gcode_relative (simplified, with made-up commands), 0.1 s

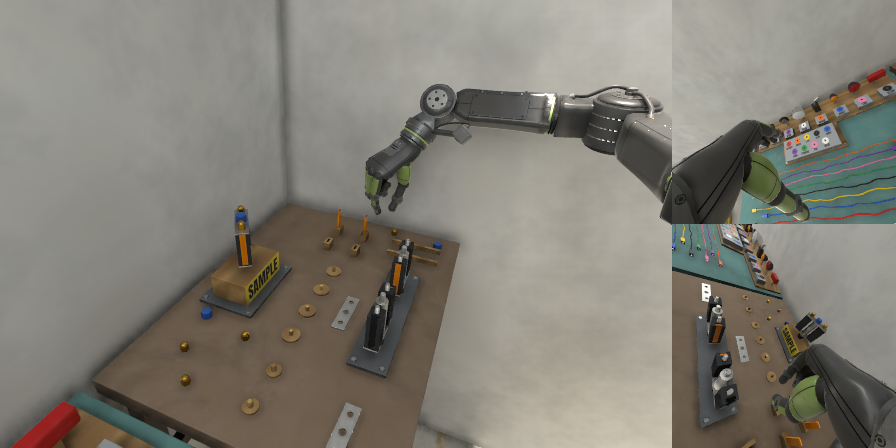R 388 -568 167, 1 2 -100, 85 52 2, 8, tips 15 31 124, 15 63 126, 6 43 74, -10 40 66, -21 39 60. L 512 319 382, 0 0 -100, -100 0 0, 96, tips 15 12 123, 21 -106 124, 4 -106 125, -13 -107 122, -28 -104 102. Base. Camera 401 137 547, 11 -85 -52, -99 -14 3

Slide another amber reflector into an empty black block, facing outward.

T1 G91 G1 X4.1 Y-10.7 Z-1.7 A0.1 B0.2 C-3.9 S7.8
